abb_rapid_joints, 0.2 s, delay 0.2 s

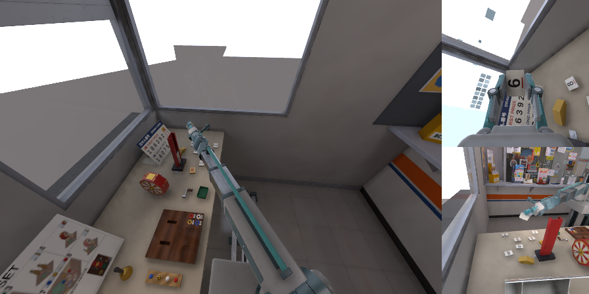R joints -31 86 126 112 -59 -3 -58, 846 469 1022, 87 48 -9, 15 -44 -88, 35. Torso joints 601. Camera 37 179 1597, 73 8 -68, 11 -99 0
MoveAbsJ [-31.1,86.0,126.4,112.4,-58.9,-2.9,-58.3], vmax, fine, tool0;
g_MoveTo 34.8;
Set_torso [601.4];

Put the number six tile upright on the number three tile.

MoveAbsJ [-31.4,86.4,115.4,101.4,-65.8,2.4,-45.0], vmax, fine, tool0;
g_MoveTo 22.0;
